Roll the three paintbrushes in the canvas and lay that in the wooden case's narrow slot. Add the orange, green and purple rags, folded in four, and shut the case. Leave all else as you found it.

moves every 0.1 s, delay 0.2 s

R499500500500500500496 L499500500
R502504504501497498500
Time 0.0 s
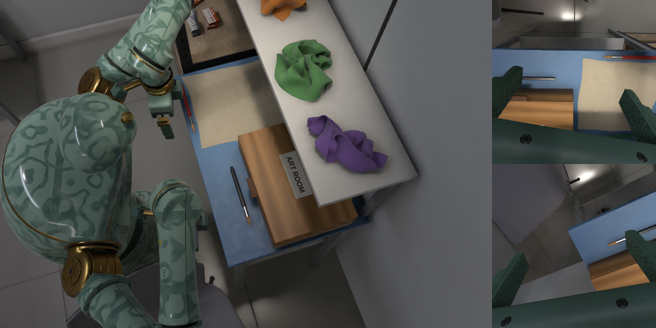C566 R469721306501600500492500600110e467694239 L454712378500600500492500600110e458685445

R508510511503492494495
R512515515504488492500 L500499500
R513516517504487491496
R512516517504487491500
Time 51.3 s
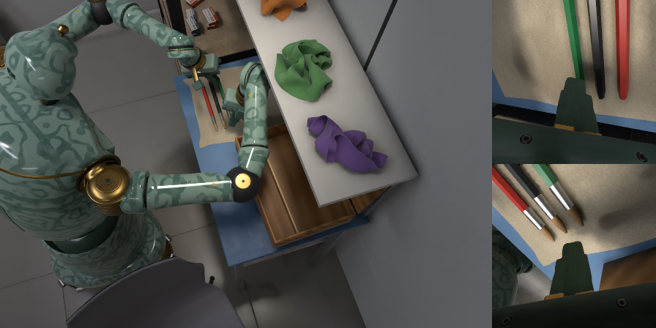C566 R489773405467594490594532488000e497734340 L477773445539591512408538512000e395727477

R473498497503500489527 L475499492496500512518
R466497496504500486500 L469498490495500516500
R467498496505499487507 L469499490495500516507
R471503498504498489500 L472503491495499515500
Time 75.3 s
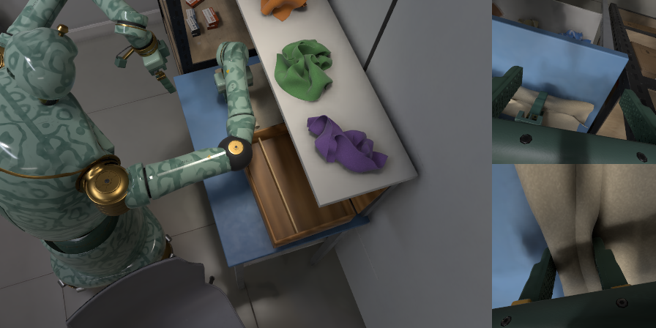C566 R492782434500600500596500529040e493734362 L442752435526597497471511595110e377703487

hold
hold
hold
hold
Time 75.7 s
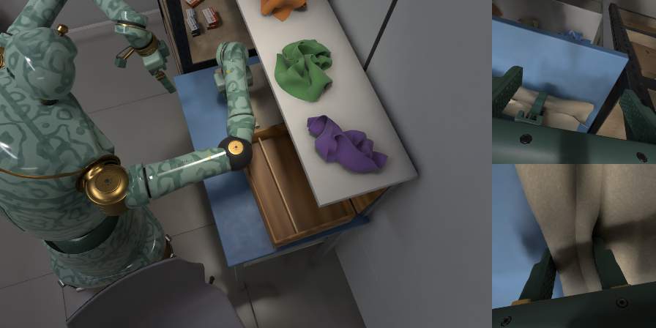C566 R492782434500600500596500529040e493734362 L442752435526597497471511595110e377703487

R500500500500500500496
hold
R499499500500500500496
hold
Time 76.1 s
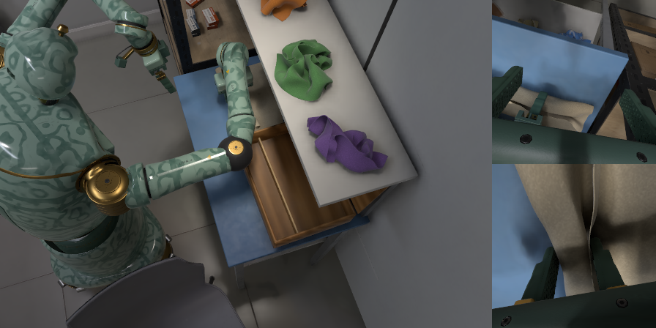C566 R492783433500600500596500529033e493734362 L442752435526597497471511595110e377703487

R500499500500500500496
hold
R500499499501500500496
hold
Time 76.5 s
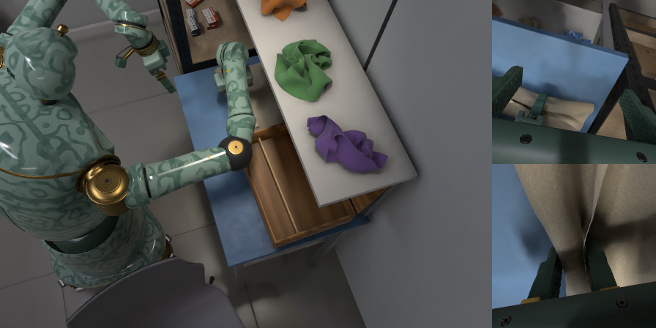C566 R492782434500600499596500529027e493734362 L442752435526597497471510595110e377703487

hold
R499500500
hold
hold
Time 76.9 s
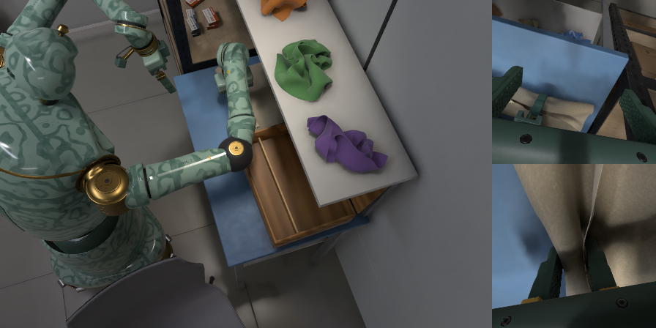C566 R492782433500600500596500529027e493734361 L443752435526597497471510595110e377703487

hold
hold
R497498499498500504500
R494496498497500507500
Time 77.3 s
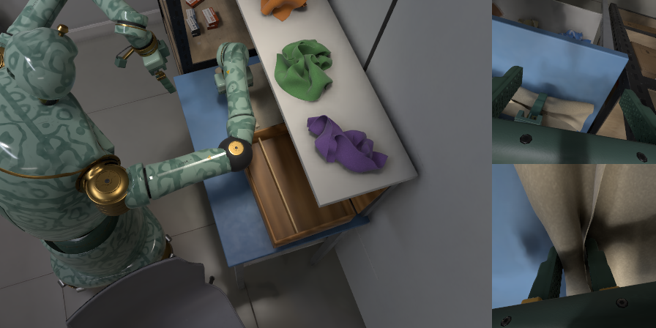C566 R492783434500600500596500529027e493734361 L442752435526597497471511595110e377703487

R493495498497500509500
R492495497497500509500
R491495497497500511500
R490496496497500512500
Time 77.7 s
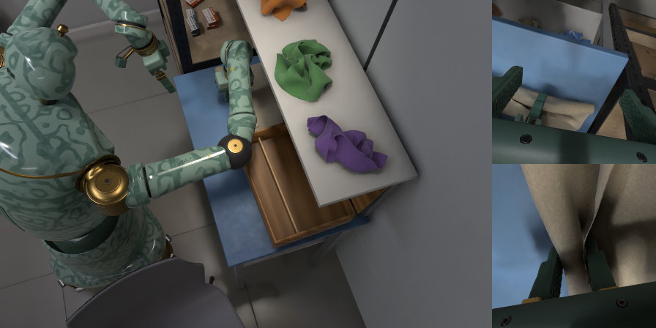C566 R490781433490599496595511529026e493734363 L442752435526597497471511595110e377703487

R490497496496500513500
R489497496496500513500
R489496496496500513500
R489496496496500513500
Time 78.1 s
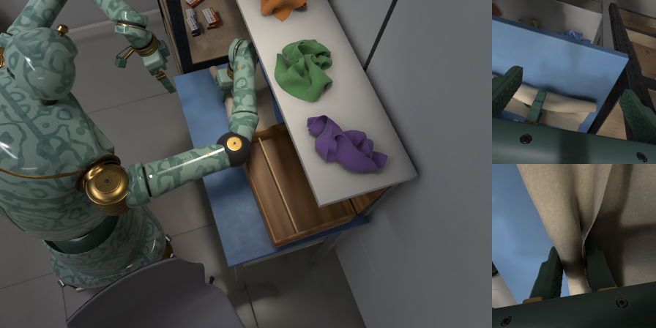C566 R486780432473596491592529528024e492734364 L443752435526597497471510595110e377703487

R491497497496500510500
R495499498498500505500
hold
hold
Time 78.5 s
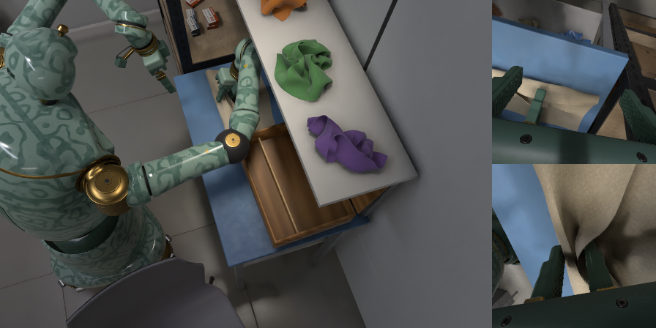C566 R482779430458590487586544526023e491734367 L443752435526597497471510595110e377703487

hold
hold
hold
hold
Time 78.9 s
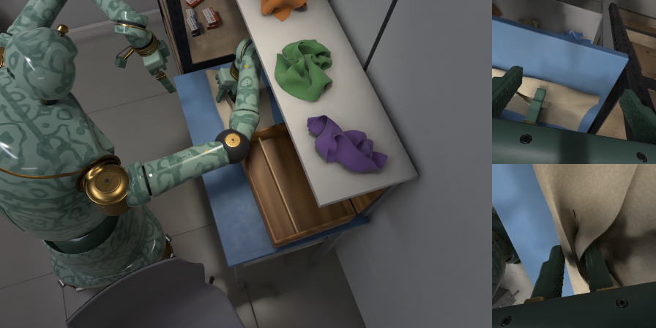C566 R482779430458590487586544526023e491734367 L442752435526597497471511595110e377703487

hold
hold
hold
R499499500500500499513
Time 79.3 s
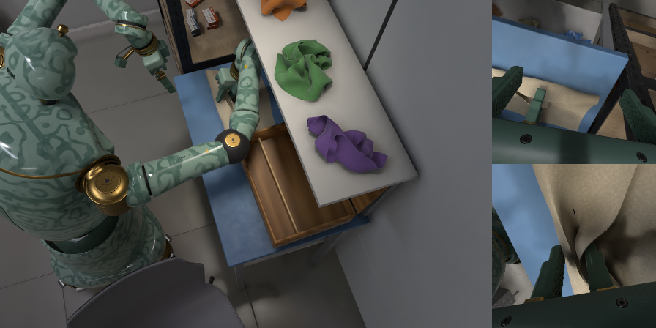C566 R482779430458590487586544526023e491734367 L442752435526597497471511595110e377703487

R499497500502500493500
R499494500505500487516
R500493499506500484500
R500494499505500484508
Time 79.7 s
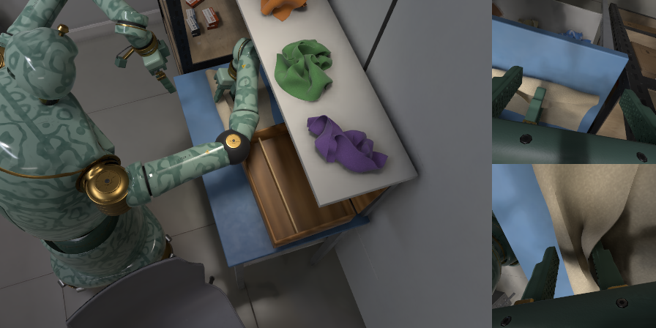C566 R482779430464592488588538527049e491734366 L443752435526597497471511595110e377703487

R499497500505500485500
R499500500505500486508
R499502500504500487500
R499503499504500487500
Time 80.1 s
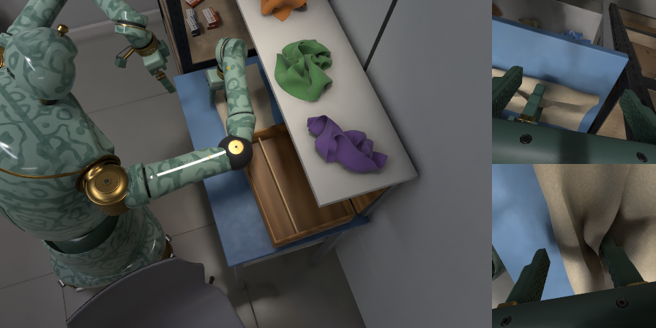C566 R482777430485599496594515529066e493732361 L442752435526597497471511595110e377703487

R498506499
R499510499501500497500
R499513499
R499512499
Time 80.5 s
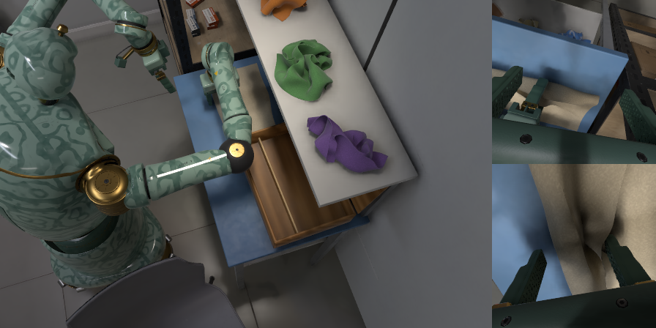C566 R481779430500600500596500529066e494732359 L442752435526597497471511595110e377703487

R499507499
hold
hold
hold
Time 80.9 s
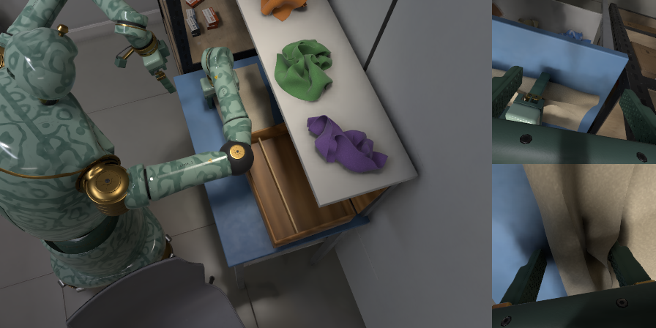C566 R481783430500600500596500529066e494735359 L442752435526597497471510595110e377703487

hold
hold
hold
hold
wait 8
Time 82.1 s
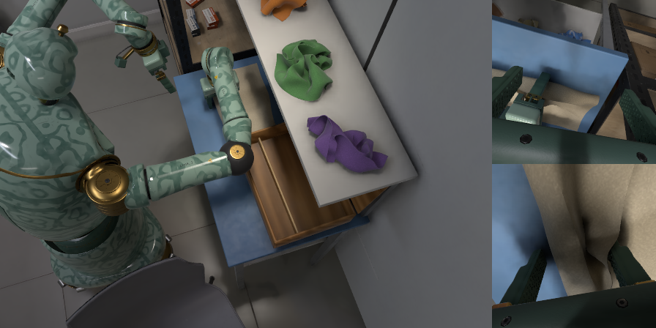C566 R481783430500600500596500529066e494735359 L442752435526597497471511595110e377703487

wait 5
R498500499500500500487
R496500499500500500474
R495499498
R495499498500500500497
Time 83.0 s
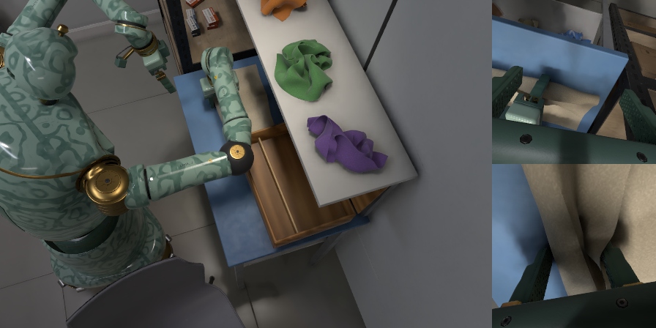C566 R481783430500600500596500529042e494735359 L442752435526597497471511595110e377703487

R497500499500500500490
hold
R499499500500500500510
hold
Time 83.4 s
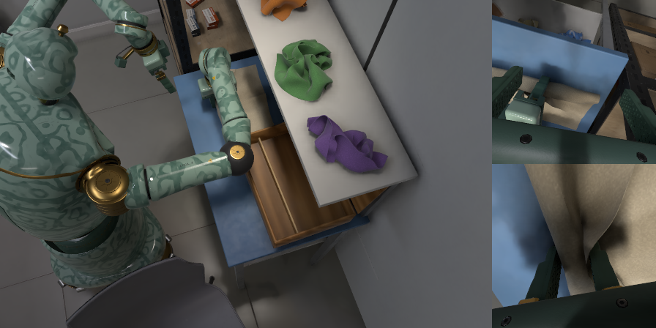C566 R479783430500600500596500529030e494735359 L442752435526597497471511595110e377703487

hold
hold
hold
hold
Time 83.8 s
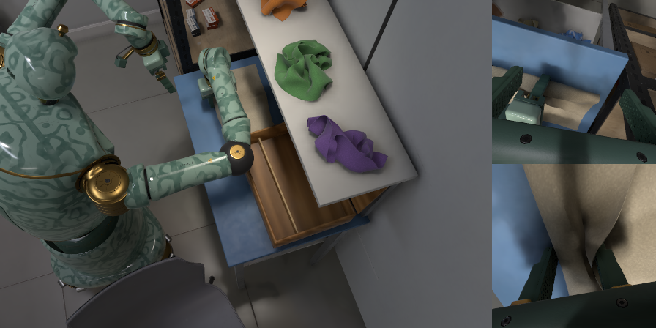C566 R479783430500600500596500529040e494735359 L442752435526597497471511595110e377703487

R500500500500500500496
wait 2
R499499499500500500496
hold
R500500499500500500496
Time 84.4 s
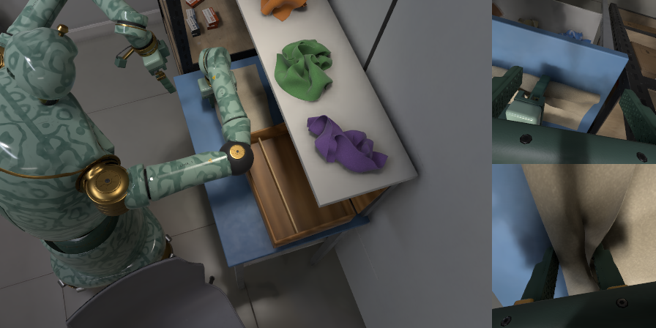C566 R479783430500600500596500529033e494735359 L442752435526597497471510595110e377703487

hold
R500499500500500500496
hold
R499500500500500500496
